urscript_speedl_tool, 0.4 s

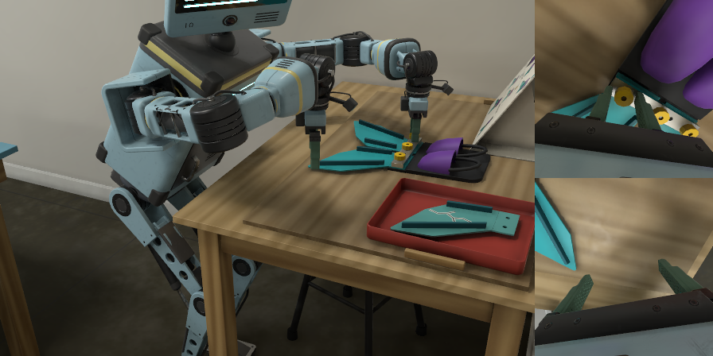R 97 582 1304, -1 100 0, -4 0 -100, 110. L 405 651 1572, 0 100 -1, -13 -1 -99, 38. Base. Camera 703, -1 44 90, 100 3 0

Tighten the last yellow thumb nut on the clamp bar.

speedl(in_tool([0.000, 0.000, 0.000, 0.00, 0.00, 0.00]), a=5) # right
rq_move(2) # right
speedl(in_tool([0.000, 0.000, -0.003, 0.01, -0.01, -2.13]), a=5) # left
rq_move(167) # left
set_base([0.000, 0.000, 0.000])
